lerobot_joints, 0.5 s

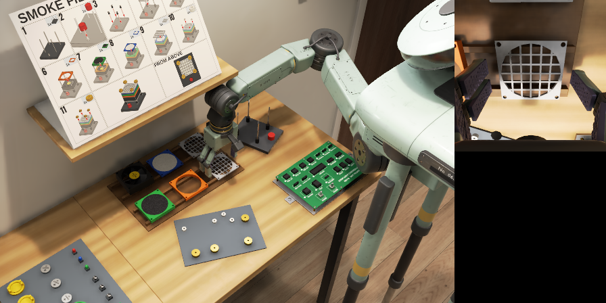R joints 27 100 -87 120 -82 88 -89, 583 234 37, 3 0 -100, 4 -100 0, 96. Torso joints 609. Base. Camera -254 884 1164, 54 -44 -71, -62 -78 1
{"j1.pos": 26.8, "j2.pos": 100.0, "j3.pos": -87.1, "j4.pos": 119.6, "j5.pos": -81.9, "j6.pos": 87.5, "j7.pos": -89.1, "grip.pos": 80, "t1.pos": 608.7, "forward.pos": 0.0, "left.pos": 0.0, "turn_left.pos": 0.0}

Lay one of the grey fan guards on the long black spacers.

{"j1.pos": 26.5, "j2.pos": 99.1, "j3.pos": -87.7, "j4.pos": 118.1, "j5.pos": -80.8, "j6.pos": 87.8, "j7.pos": -90.3, "grip.pos": 80, "t1.pos": 608.7, "forward.pos": -0.1, "left.pos": 0.0, "turn_left.pos": 0.0}
